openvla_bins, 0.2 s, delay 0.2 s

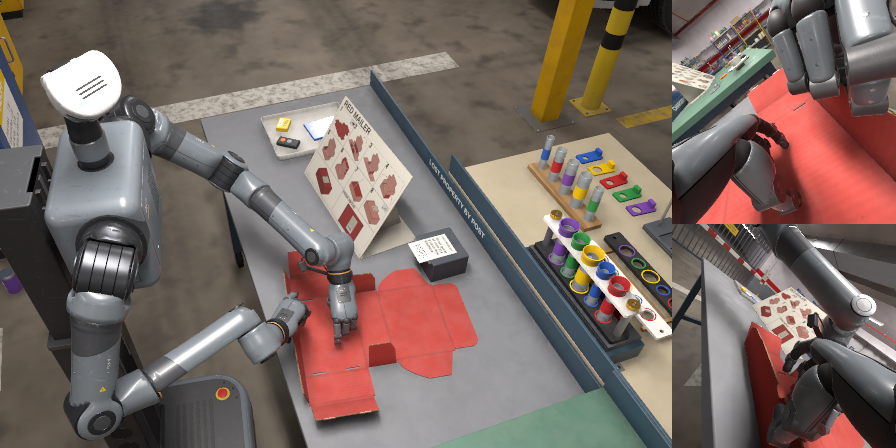R -104 245 1556, 21 41 89, 35 -88 32, 29, tips 17 16 107, 27 78 109, 6 44 75, -13 41 66. L 4 271 1604, -4 71 71, -25 -69 68, 39, tips 13 -9 124, 27 -85 125, 6 -44 75, -13 -40 67. Base. Camera 1353, 0 -70 -71

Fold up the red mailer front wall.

141 131 135 124 138 125 73 128 128 128 128 128 128 128 128 128 128 128 128 128 128 128 128 128 128 33 128 117 126 127 139 126 128 128 126 128 128 127 128 128 128
